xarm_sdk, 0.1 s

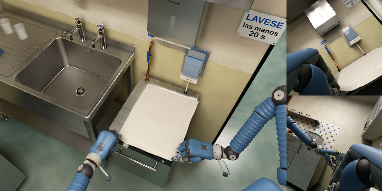R 446 35 22, 23 65 -72, 46 58 67, 0, tips 25 62 199, 31 83 200, 11 72 101, -19 69 90. L 698 316 20, 49 -49 -72, -51 51 -70, 0, tips 26 -61 199, 33 -83 201, 11 -71 102, -19 -68 91. Camera 28 428 1335, 56 -23 -80, -35 -94 2
right.set_servo_cartesian([446.1, 35.1, 22.3, 136.9, -9.5, 150.7])
right.set_gripper_position(0)
right.move_thumb(24.6, 62.0, 199.4)
right.move_index(30.6, 82.9, 200.2)
right.move_middle(10.7, 71.8, 101.3)
right.move_ring(-18.5, 68.6, 90.3)
left.set_servo_cartesian([697.6, 316.4, 19.6, -136.0, -0.1, -134.8])
left.set_gripper_position(0)
left.move_thumb(26.2, -61.1, 198.7)
left.move_index(33.3, -83.0, 200.5)
left.move_middle(10.9, -70.8, 102.3)
left.move_ring(-18.6, -67.9, 90.7)

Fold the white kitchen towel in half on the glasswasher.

right.set_servo_cartesian([446.9, 35.0, 35.8, 137.6, -12.0, 151.1])
right.move_thumb(27.6, 79.0, 194.5)
right.move_index(32.6, 70.8, 196.2)
right.move_middle(10.7, 72.2, 100.4)
right.move_ring(-18.5, 69.1, 88.5)
left.set_servo_cartesian([697.9, 315.6, 33.1, -137.1, -0.3, -134.8])
left.move_thumb(29.1, -86.6, 189.5)
left.move_index(35.5, -58.8, 190.7)
left.move_middle(10.9, -71.6, 101.2)
left.move_ring(-18.5, -69.2, 90.2)
